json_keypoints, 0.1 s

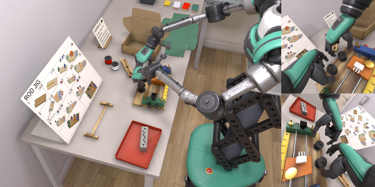R 570 -42 91, -1 -1 -100, 56 83 -1, 57, tips 15 11 124, 24 83 126, 6 83 126, -10 41 66, -21 39 59. L 556 46 101, -10 -22 -97, -91 41 0, 37, tips 15 -11 125, 15 -83 125, 6 -43 74, -10 -40 66, -21 -39 60. Base. Camera 336 1060 1157, 15 -65 -75, -97 -23 1
{"right": {"points": [571.3, -40.9, 211.1, 548.5, -74.0, 91.6, 591.7, -10.1, 90.5], "thumb": [14.7, 10.7, 124.4], "index": [23.7, 82.6, 125.6], "middle": [6.3, 83.0, 125.5], "ring": [-9.7, 40.6, 66.2], "little": [-21.4, 39.2, 59.4]}, "left": {"points": [567.8, 72.9, 217.1, 529.4, 58.2, 100.8, 581.7, 34.7, 100.6], "thumb": [15.1, -10.7, 124.5], "index": [14.8, -82.5, 125.3], "middle": [6.3, -43.4, 74.1], "ring": [-10.3, -39.8, 66.0], "little": [-21.5, -38.7, 59.7]}, "base": [0.0, 0.0, 0.000]}

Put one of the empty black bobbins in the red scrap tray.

{"right": {"points": [571.8, -39.7, 210.8, 549.9, -73.2, 91.3, 591.7, -8.7, 90.3], "thumb": [14.8, 10.8, 124.4], "index": [23.7, 82.1, 125.7], "middle": [6.0, 83.4, 125.9], "ring": [-9.7, 40.6, 65.9], "little": [-21.2, 39.7, 58.7]}, "left": {"points": [575.8, 75.5, 208.8, 538.6, 55.6, 92.9, 592.8, 37.2, 92.8], "thumb": [14.4, -10.6, 124.5], "index": [14.8, -82.4, 125.3], "middle": [6.3, -43.4, 74.2], "ring": [-10.4, -39.7, 66.0], "little": [-21.4, -39.1, 59.0]}}
